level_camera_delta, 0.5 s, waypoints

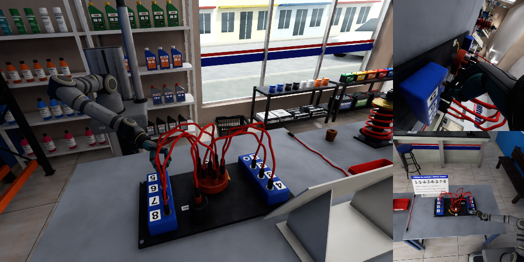R -148 438 531, 21 49 -84, 97 0 25, 10, tips 15 25 104, 19 47 105, 4 48 104. Base. Camera 531, -2 48 88, 100 5 0

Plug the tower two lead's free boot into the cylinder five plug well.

R500508500503500490490t503526489i497483491m500492496
